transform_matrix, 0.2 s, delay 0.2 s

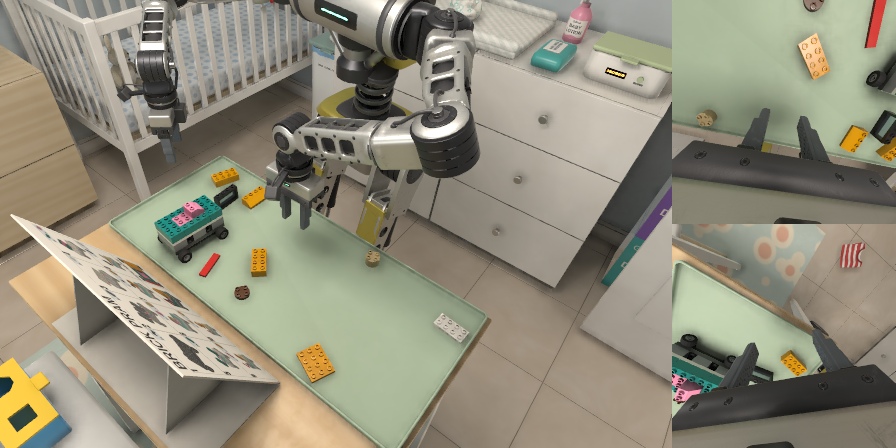R 400 -245 113, 0 0 -100, -64 -77 0, 76. L 342 132 109, 1 0 -100, 13 -99 0, 40. Base. Camera 789 657 787, -52 -48 -71, -71 71 4
right matrix: 0.769 -0.640 0.000 0.400 -0.640 -0.769 -0.003 -0.245 0.002 0.002 -1.000 0.113; gripper: 0.076
left matrix: 0.991 0.134 0.008 0.342 0.134 -0.991 -0.001 0.132 0.008 0.002 -1.000 0.109; gripper: 0.040
base: 0.000 0.000 0.000

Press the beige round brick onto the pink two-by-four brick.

right matrix: 0.769 -0.640 0.001 0.400 -0.640 -0.769 -0.003 -0.245 0.003 0.002 -1.000 0.113
left matrix: 0.985 0.174 -0.001 0.284 0.174 -0.985 0.007 0.214 0.000 -0.007 -1.000 0.093
